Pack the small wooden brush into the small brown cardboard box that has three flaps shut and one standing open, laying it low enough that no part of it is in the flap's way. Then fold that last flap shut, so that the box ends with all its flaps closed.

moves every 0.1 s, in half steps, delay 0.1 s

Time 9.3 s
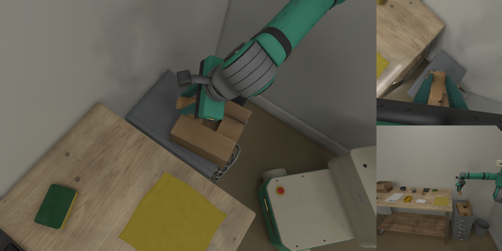C566 R510656337467591525513478597035e606585384

R545574552496520525500e607580520
R540582546496520525500e603590509
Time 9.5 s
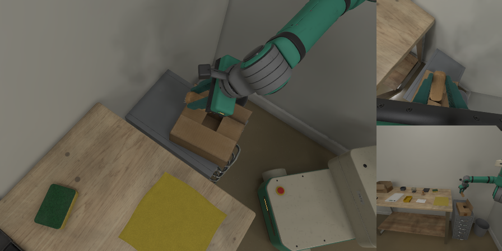C566 R516663344460588527523482595035e618593388

R537586541494518526500e603594495
R534586536493516525500e602594486
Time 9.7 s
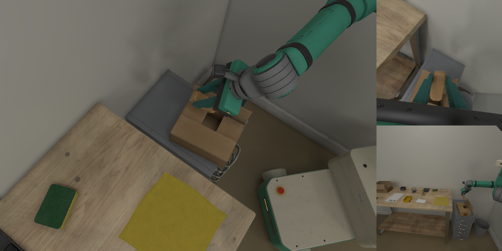C566 R520672349454584528532486594035e629603389

R530578533494514522500e591584479
R526566529496514518500e579570477
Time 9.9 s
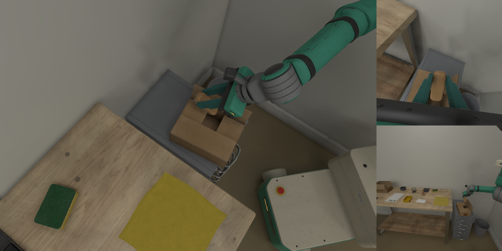C566 R524682353448580529539492592035e641613387

R518546520496510514500
R511528512498506508500
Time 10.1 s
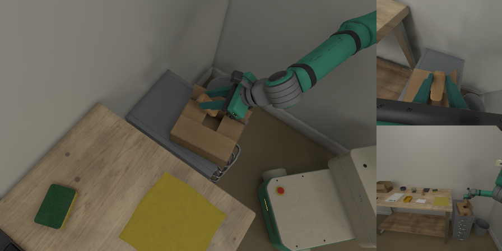C566 R527689357443577531544497590035e649621385

R507514508
hold
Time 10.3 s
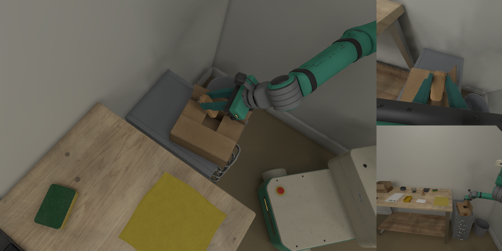C566 R528693358442575531546499589035e654625383

hold
R500500500
